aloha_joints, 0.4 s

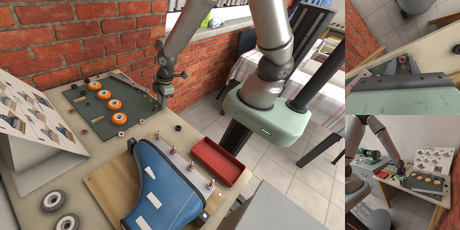R joints 32 36 -18 125 27 23 -50, 318 -299 22, 0 0 -100, 36 93 0, 34. Torso joints 525. Base. Camera 761 102 526, -59 -43 -69, -69 71 14
[0.557, 0.621, -0.306, 2.183, 0.466, 0.398, -0.873, 0.31, 0.525, 0.000, 0.000, 0.000]

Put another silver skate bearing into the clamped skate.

[0.550, 0.611, -0.314, 2.184, 0.460, 0.407, -0.867, 0.00, 0.525, 0.000, 0.000, 0.000]
